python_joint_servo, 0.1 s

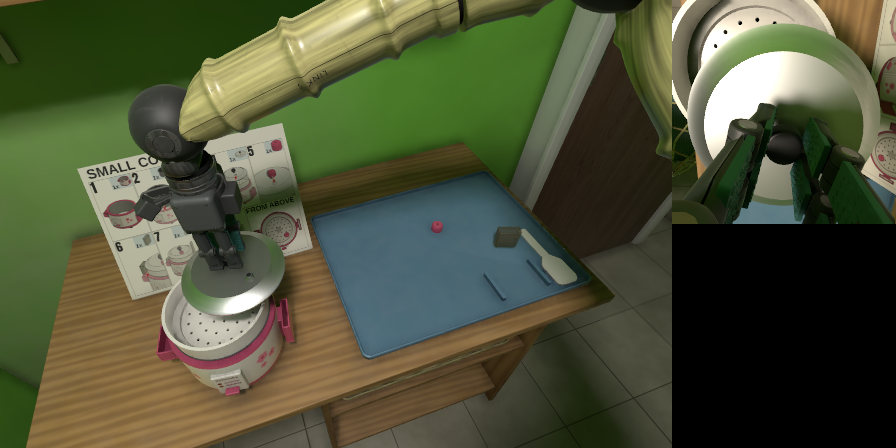R joints 130 6 59 91 133 70 3, 695 160 1077, -1 0 -100, 88 -47 -1, 24. Torso joints 581. Base. Camera 267 184 1531, 61 -32 -73, -52 -85 -6
arm.servo_j([2.274, 0.108, 1.027, 1.587, 2.325, 1.219, 0.052])
arm.gripper.move(0.024)
torso.move(0.581)
base.move(0.000, 0.000, 0.000)

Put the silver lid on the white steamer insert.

arm.servo_j([2.264, 0.066, 1.042, 1.563, 2.329, 1.212, 0.077])
arm.gripper.move(0.000)
